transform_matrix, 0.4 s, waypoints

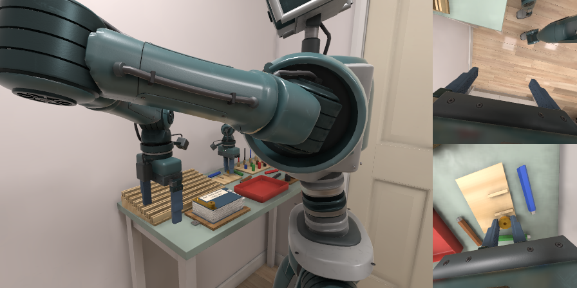R 345 -557 34, -1 0 -100, 84 -54 -1, 25. L 334 150 181, 0 0 -100, -87 49 0, 110. Base. Camera 62 627 452, 27 -93 -23, -96 -28 -1
right matrix: 0.542 0.840 -0.013 0.345 0.840 -0.542 -0.004 -0.557 -0.011 -0.009 -1.000 0.034; gripper: 0.025
left matrix: -0.487 -0.874 0.003 0.334 -0.874 0.487 0.001 0.150 -0.003 -0.002 -1.000 0.181; gripper: 0.110
base: 0.000 0.000 0.000

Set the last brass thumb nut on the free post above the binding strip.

right matrix: 0.174 0.985 -0.007 0.348 0.985 -0.174 -0.009 -0.504 -0.010 -0.005 -1.000 0.114; gripper: 0.017
left matrix: -0.487 -0.874 0.003 0.334 -0.874 0.487 0.001 0.150 -0.002 -0.002 -1.000 0.181
